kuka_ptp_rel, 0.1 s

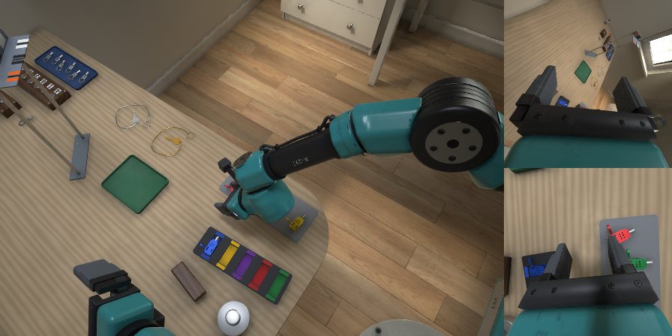R joints -12 63 75 92 -21 81, 793 -27 58, 68 4 -74, 5 -100 -1, 60. L joints 1 19 94 95 -10 112, 712 306 416, 90 4 -44, 34 -70 63, 94. Camera 487 226 878, 33 -38 -87, -81 -58 -5

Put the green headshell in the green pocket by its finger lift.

R: PTP_REL {A1 1.17, A2 -0.57, A3 0.83, A4 -1.53, A5 0.78, A6 0.70}
